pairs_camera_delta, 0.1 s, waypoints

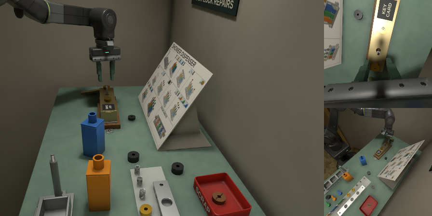R -225 -122 1009, -5 91 41, -87 16 -47, 38. Camera 498, 8 -89 -45

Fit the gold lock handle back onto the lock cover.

position x=-25 y=-20 z=+93 rotation rx=+1.8 ry=-41.4 rz=-23.6
